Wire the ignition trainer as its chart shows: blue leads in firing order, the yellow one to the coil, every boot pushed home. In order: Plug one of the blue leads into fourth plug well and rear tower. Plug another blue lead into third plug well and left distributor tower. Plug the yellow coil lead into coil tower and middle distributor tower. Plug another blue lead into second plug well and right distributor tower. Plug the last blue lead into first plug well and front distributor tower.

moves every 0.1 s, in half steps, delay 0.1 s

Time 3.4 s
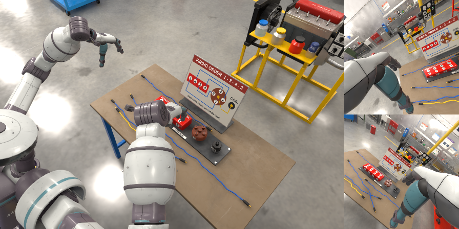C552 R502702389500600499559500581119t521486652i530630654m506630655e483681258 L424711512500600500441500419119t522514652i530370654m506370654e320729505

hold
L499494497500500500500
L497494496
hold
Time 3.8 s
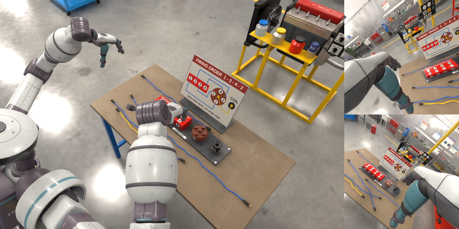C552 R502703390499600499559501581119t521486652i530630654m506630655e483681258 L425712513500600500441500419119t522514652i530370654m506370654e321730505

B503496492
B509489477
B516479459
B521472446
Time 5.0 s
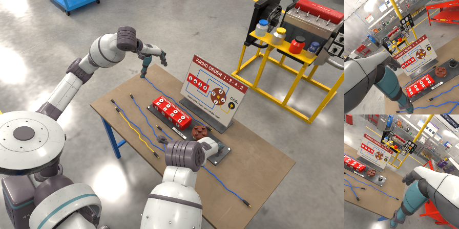C552 R529703352499600500575501566119t521486652i530630654m506630655e482681229 L481711489500600500425500434119t522514652i530370654m506370654e378730505

hold
hold
hold
hold
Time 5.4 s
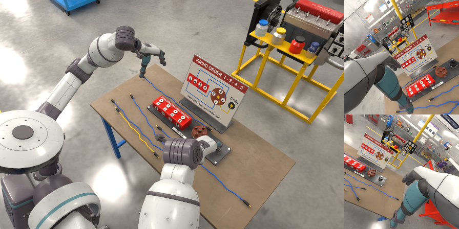C552 R529703353499600499575501566119t521486652i530630654m506630655e482681229 L481711490500600500425500434119t522514652i530370654m506370654e378730505

hold
hold
hold
Li499500500m500508500
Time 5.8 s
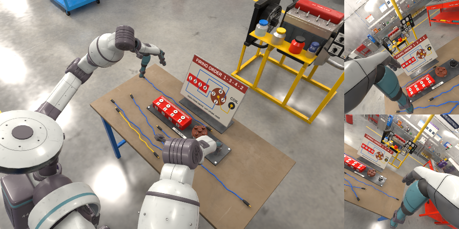C552 R529703353499600499575501566119t521486652i530630654m506630655e482681229 L480711490500600500425500434119t521514652i530370654m506370654e378730505

Li496500500m500532494
Li493500499m501562471
Li493500499m502564445
Lm502539452
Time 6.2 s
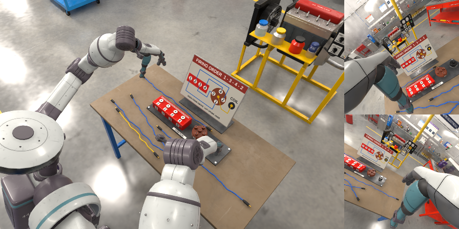C552 R529703353499600499575501566119t521486652i530630654m506630655e482681229 L481711490500600500425500434105t521514652i526371653m506406646e378730505

hold
Lm501503491
Lm501501493
hold
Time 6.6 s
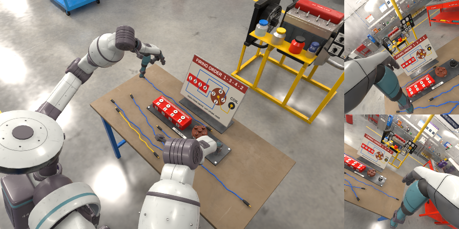C552 R529703353499600499575501566119t521486652i530630654m506630655e482681229 L481711490500600500425500434086t522514652i522371653m508445598e378730505

Lm500500497
hold
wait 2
Ri499500500m500495500
Ri497500500m500471496
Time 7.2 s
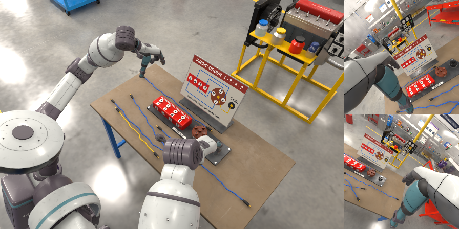C552 R529703353499600499575501566119t521486652i530630654m506630655e482681229 L481711490500600500425500434085t522514652i522371653m508445593e378730505

Ri494500499m501438475
Ri493500499m502437452
Rm502459448
Rm502484468
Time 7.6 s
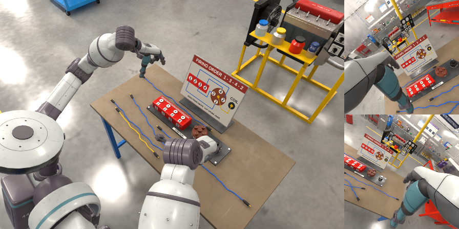C552 R529703353499600499575501566089t521486652i523629653m507563619e482681229 L481711490500600500425500434085t522514652i522371653m508445593e378730505

Rm501496489
Rm500498493
hold
Rm500499496
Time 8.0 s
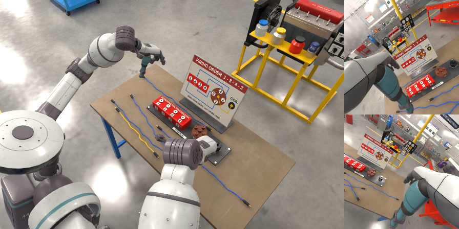C552 R529703353499600499575501566086t521486652i522629653m508555595e482681229 L481711490500600500425500434085t522514652i522371653m508445593e378730505

hold
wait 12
R499504502504500502500
R498508508506502505500
R498512513510502507500e504510497
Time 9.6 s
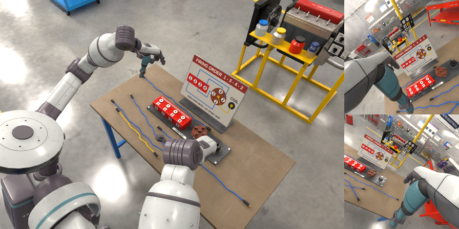C552 R529703353498600501575501566085t521486652i522629653m508554593e482681229 L481711490500600500425500434085t522514652i522371653m508445593e378730505

R497516519514504512500e505512496
R493520523519504516500e508522493
R490524529521506520500e511528492
R490526533527508523500e511534492
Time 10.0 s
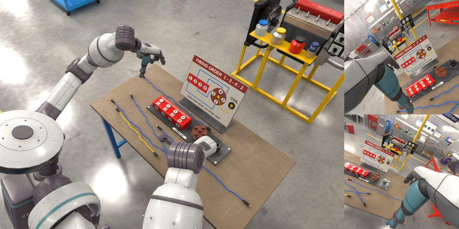C552 R527706358490599511577501564085t521486652i522629653m508554593e483684228 L481711490500600500425500434085t522514652i522371653m508445593e378730505

R487526538531510527500e513540491
R485526542536510532500e516546490
R484524545537512537500e518550491
R482522549539514542500e520556492
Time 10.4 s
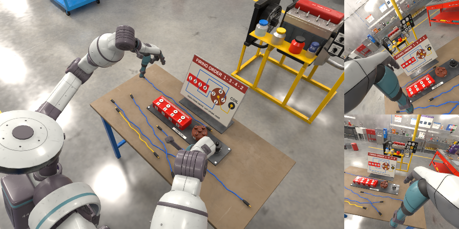C552 R524711367473591532581503559085t521486652i522629653m508554593e485691226 L481711490500600500425500434085t522514652i522371653m508445593e378730505

R478520552543516549500e520562492
R479514554544516554500e522566493
R479510554546516559500e523572494
R482506554548518565500e524580497
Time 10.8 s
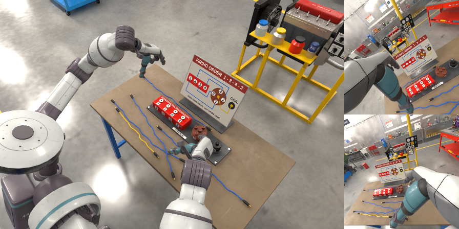C552 R519713378451564559584515553085t521486652i522629653m508554593e489701225 L481711490500600500425500434085t522514652i522371653m508445593e378730505

R487500552549520572500e523584498
R492498547548520578500e523586503
R497496546547518584500e525588508
R504494540547518589500e523590512
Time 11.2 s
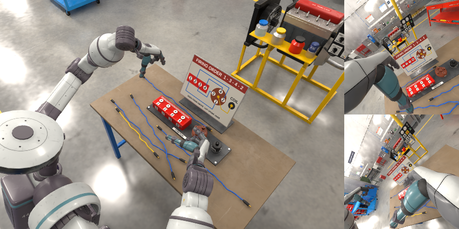C552 R516711389441513579577540550085t521486652i522629653m508554593e494716225 L481711490500600500425500434085t522514652i522371653m508445593e378730505

R512502538546516595500
R521504533544516599500
R529514531543514605500
R534528526541514609500
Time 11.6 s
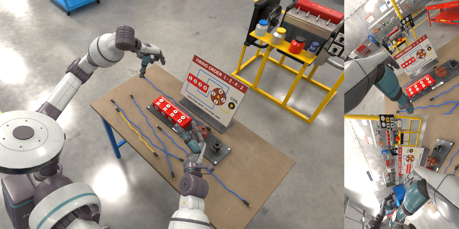C552 R520708397461454580547565560085t521486652i522629653m508554593e498734228 L481711490500600500425500434085t522514652i522371653m508445593e378730505

R535546524540512610500
R535560524538510611500e517592538
R529578526538508616500e517592542
R522592527535508617500e516586548
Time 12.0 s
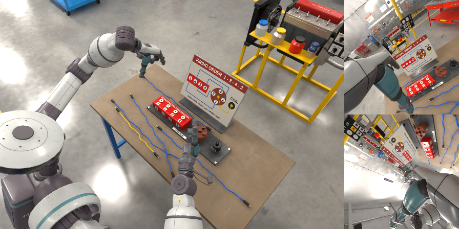C552 R529716401517425563500564577085t521486652i522629653m508554593e502753234 L481711490500600500425500434085t522514652i522371653m508445593e378730505

R511614530532506617500e514586552
R499626533530508616500e513582558
R485636533529508616500e509578561
R476638530525510614500e509568561
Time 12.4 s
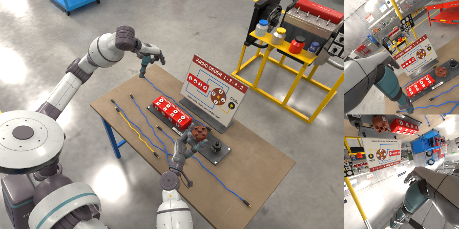C552 R534740406574450545465529589085t521486652i522629653m508554593e505771245 L481711490500600500425500434085t522514652i522371653m508445593e378730505

R475632523523514608500e509554556
R482616513521518600500e510536550
R492600503520522593500e512522542
R497592496521526587500e514512534
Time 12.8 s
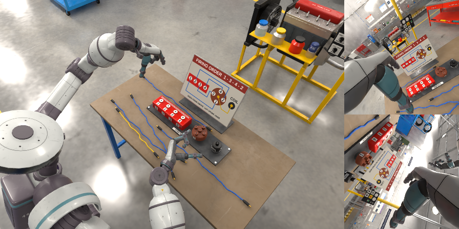C552 R530767410594507533468487594085t521486652i522629653m508554593e507782256 L481711490500600500425500434085t522514652i522371653m508445593e378730505

R498582490520530580500e512506533
R495574488518534574500e513504531
R488572487516534571500e513504531
R484566487517536565500e513502531
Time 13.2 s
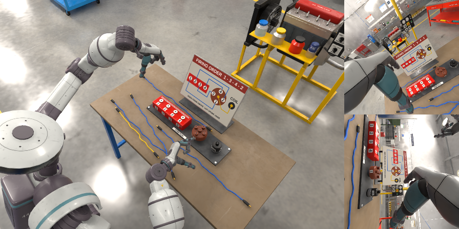C552 R529786407583553518502465594085t521486652i522629653m508554593e509784262 L481711490500600500425500434085t522514652i522371653m508445593e378730505

R480562486516538562500e512502529
R479554485514540556500e512502529
R476552481510540550500e511502528
R476546481509540545500e511500528
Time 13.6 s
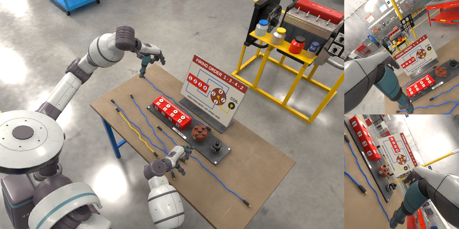C552 R524799404558581507541464584085t521486652i522629653m508554593e511785267 L481711490500600500425500434085t522514652i522371653m508445593e378730505

R476542481509540540500e511500526
R476536481506538537500e511502526
R478532482504536531500e510502525
R480526483503536529500e510500525
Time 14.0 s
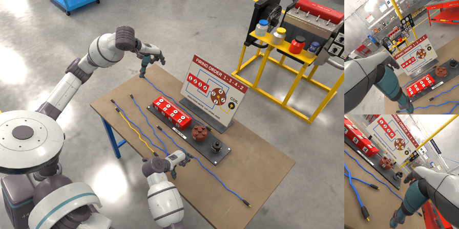C552 R518808399534594499570475567085t521486652i522629653m508554593e513785272 L481711490500600500425500434085t522514652i522371653m508445593e378730505

R480522483503534524500e509498522
R480518481501532521500e508498520
R482516482501528516500e506498519
R485514486499526515500e506500519
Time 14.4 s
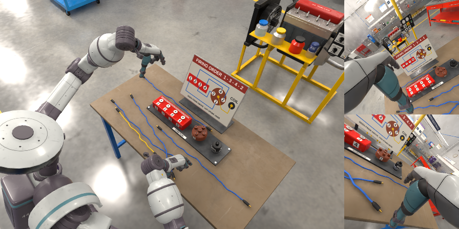C552 R513813395518598496586486549085t521486652i522629653m508554593e515785276 L481711490500600500425500434085t522514652i522371653m508445593e378730505

R487512486498522513500e505500516
R490506488500520509500e506498514
R490508488499518506500e505498512
R491506491499514506500e503500511
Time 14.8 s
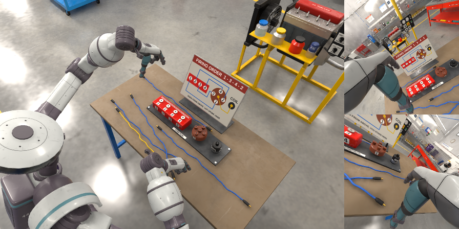C552 R510815393510599494594493535085t521486652i522629653m508554593e516784278 L481711490500600500425500434085t522514652i522371653m508445593e378730505

R495502493497510505500e503498508
R496502495498508504500e504500506
hold
R500500500
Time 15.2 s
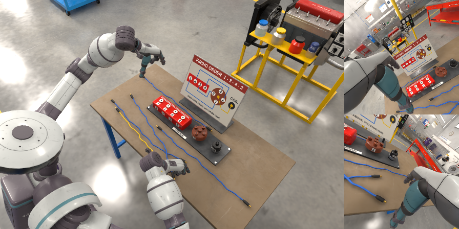C552 R509816391506600493596496528085t521486652i522629653m508554593e516784280 L481711490500600500425500434085t522514652i522371653m508445593e378730505

R500500500500500500500
hold
hold
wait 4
R500502500t500501500i500492502 L486518520500502500500t500499500i500508502e459490510
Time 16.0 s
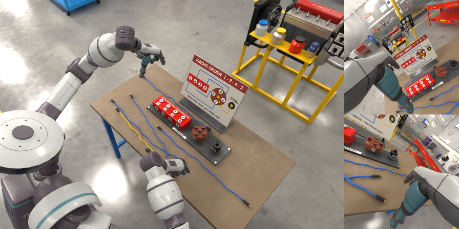C552 R509816391506600493596496528085t521486652i522629653m508554593e517784280 L481711490500600500425500434085t522514652i522371653m508445593e378730505

R499506502t500504501i500488502 L470536541502504501500t500495501i500512502e418488521
R498508504t500508501i500486501 L453558561502504501500t500492501i500514501e389498524
R495510506t500510501i500488500 L448574568500506500500t500490501i500512500e396526519
R497508505t500511500i500490500 L449582569501506498500t500490500i500510500e403544514
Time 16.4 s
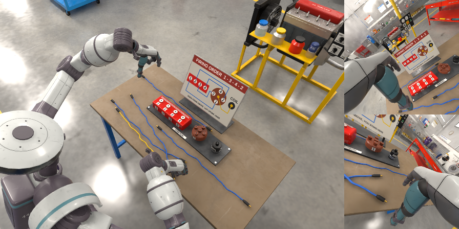C552 R509817391506600493596496528072t522492653i522615654m508554593e516785280 L475719498499600501423500436072t522507653i522385654m508445593e366728508

R499514502t500510500i500490499 L454590564500506500500t500490500i500510499e412554509
R502514501t500510500i500489493 L456590561502506501500t500490500i500510494e417550505
R501512503t500511500i501489488 L457590559t499489500i501510488e417546500
R498514504t500510497i502491484 L458592557503504499500t500490497i502509484e421548496
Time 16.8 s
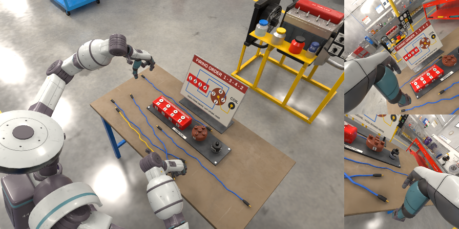C552 R509820392506600493596497528052t522505653i522600650m508554593e516786281 L466736511499600502421501439052t522495653i522399651m508445593e347738511

R496514503t501511491i503492488 L458594555503504499500t501489491i503509487e428552492
R496518503t502511484i502491493 L458596555502506501500t502489484i502509493
R498518504t502509483i502490498 L459596553502506501500t502491483i502510497
R500518504t501509488i501494499 L462596552t501491488i501506499
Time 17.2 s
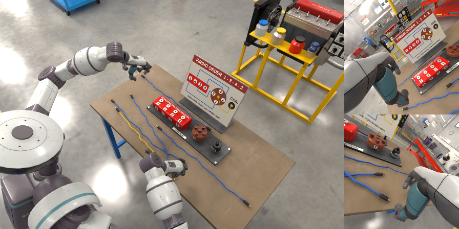C552 R508823393506600493596497528030t524520641i525589636m508554593e515787281 L457755522499600504419501442031t523480641i525411636m508445593e333747509

R498518504t500509495i500496500 L461598550500504500500t500491495i500504500
R498520504t500508500i500499500 L460598552502504501500t500492499i499500500
R498520504t500500502i500496499m500500498 L462598552503506499500t500500502i500504499m500500499
R499518502t500499500i500499500m500500499 L463598551t500501500i500501500m500501500e443514484
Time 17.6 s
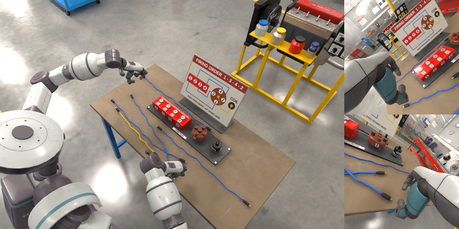C552 R508826393506600493596497528018t524530634i526583635m508554593e514789281 L450775533499600505417501444019t524470633i525416635m508446593e320753507

R499516502t500502499 L463598551503504499500t500498499m500501500
R499514502t500504498i500499500 L461598550502504501500i500502500m500500499
R499514502t501509497i501493497m500500497 L464598549503506499500t501491497i501508497m500500497
R499514502t500502500i500501500m500500501 L463600551503506499500t500499500i500499500m500499500
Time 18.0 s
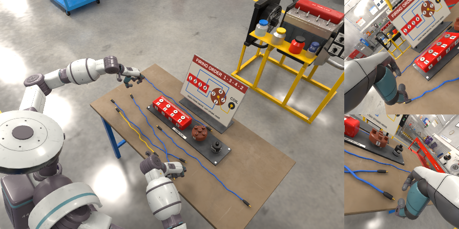C552 R508829394506600493596496528015t524532633i526581635m508554592e514790281 L442794543499600506415502447015t524468633i526419635m509446592e310757504

R499512502 L463600551503506499500t500500501
R499510502 L461598550502504501500
R499510502 L461598550502506501500m500500501e480510490
R500510500 L460596552503506499500
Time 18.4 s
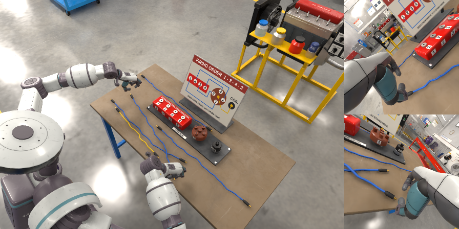C552 R508832394506600493596496528014t524534633i526583635m508554593e513791281 L435814553499600507413502450015t524467633i526417635m509445593e304760501

R500508500 L462590552503506499500
R498508499 L466578545503506499500
L475556536
R500502500 L486530520503502499500
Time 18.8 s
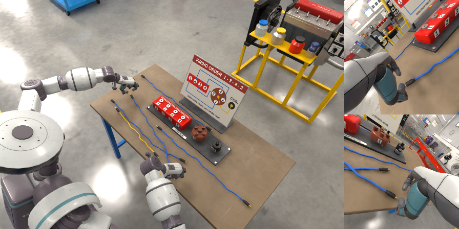C552 R507833394506600493596496528014t524534633i526583635m508554593e513792281 L428831563499600508411503455015t524467634i526417635m509446593e302763500

hold
L500500500
hold
hold
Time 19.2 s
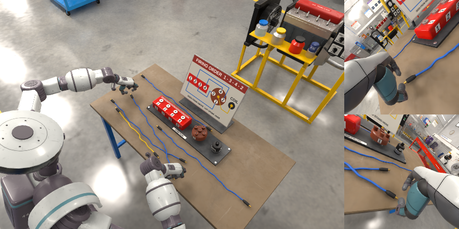C552 R507833394506600493596496528014t524534633i526583635m508554593e513792281 L427834565499600509411504455015t524467634i526417635m509446593e302764499

R495516513 L508512488500498500500
R493528528 L515524479500496500500
R490536533e497522532 L519534476
R493532528 L514528485502498501500
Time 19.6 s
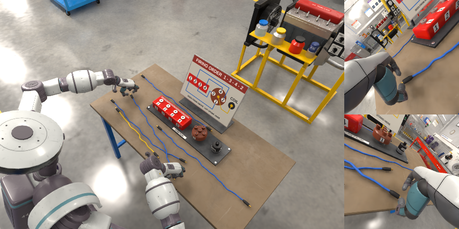C552 R506837398506600492596497528014t524534633i526583635m508554593e512794283 L429837562499600509412504453015t524467634i526417635m509446593e302765499

R496530516 L507526490
R496526507 L502522492
R499522502 L500522496
R498522499 L501520498
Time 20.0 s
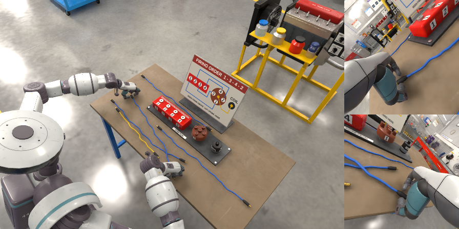C552 R506843401506600492596497528014t524534633i526583635m508554593e511797287 L430842560499600510412503453015t524467634i526417635m509446593e304768499

R500514500 L502514501
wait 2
Rt500502501i500497501 Lt500497500i500503500
Rt500504501i500496501 Lt500495501i500504501
hold
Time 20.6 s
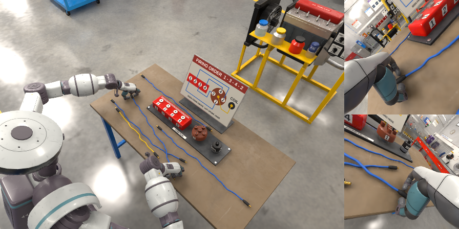C552 R505844401506600493596496527014t524534633i526583634m508554593e510798287 L430843560499600510412504453015t524466633i526417635m509446593e304769499

Ri500496501 Li500504501
Ri500496501 Lt500499500i500504501
Rt500502501i500496501 Lt500499500i500504501
Ri500496501 Lt500498500i500504501
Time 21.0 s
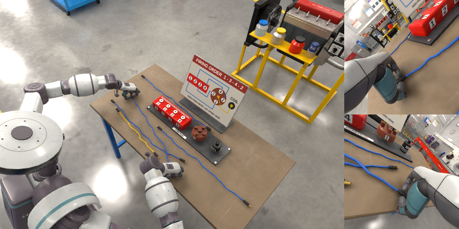C552 R505844401506600493596496527008t524538633i526578634m508554593e511798287 L430843560499600510412504453007t524462633i526422635m509446593e304769499

Rt500502501i500496501 Lt500497500i500504500
Rt500503501i500496501 Lt500497500i500504500
Ri500496501 Lt501500500i500501501
Rt501500500i500499500 Lt501497499i501503499m500500498
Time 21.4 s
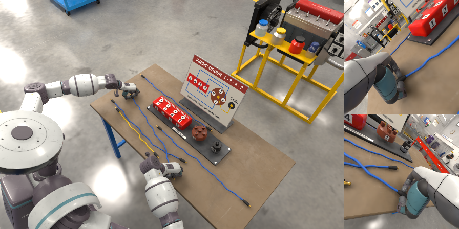C552 R505844401506600493596496527004t523539633i527573634m508554593e511798287 L430843560499600510412504453003t524460633i527426635m509446593e304769499

Rt502505498i501495498m500500497 Lt501492496i501508496m500501496
Rt502511495i502491495m500499496 Lt502488494i502512494
Rt502512495i502489495 Li502510495m500500496
Rt502512496i502489496m500500496 Lt502488496i502511496m500500496
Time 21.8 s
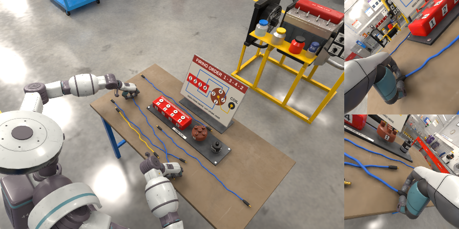C552 R505844401506600493596496528002t524541632i527572633m508554590e510798287 L430843560499600510412504453001t524458632i527428633m509446590e304769499

Rm500500496 Lm500500496
Rm500500496 Lm500500496
Rm500500496 Lm500500496
hold
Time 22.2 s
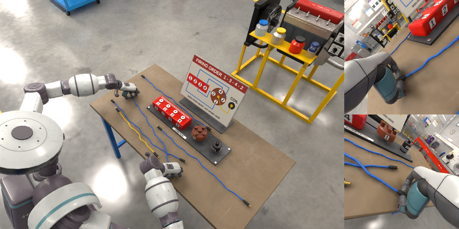C552 R506844401506600493596496527001t524541632i528571634m508554586e510798287 L430843560499600510412504453000t524458632i527428634m509446585e304769499

R500506500t502514495i502488495m500500496 L500504500t502487494i502512494m500500496
R500486500502500501500t502515494i502487494 L500486500498498499500t502486493i502513493m500499497
R501456498504500500500t502516493i502485493m500501497 L501458498495496497500t503484493i503515493
R503418495515502501500t503516493e514468480 L507422495490492488500m500498498e482466504
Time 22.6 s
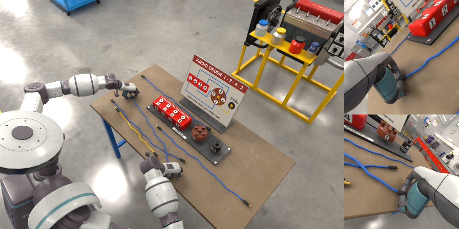C552 R505843401506600493596496527000t523542632i528571634m509554581e511798286 L430843560499600509412504453000t524458632i527428634m509446580e304769499

R505394491525506504500m500502498e515458465 L511400488484488478500m500499499
R512388490533508506500e512456450 L516398481480484474500
R520396492536508505500e506460445 L525404477476482472500
R531412496536506505500e501460440 L535422475476484472500
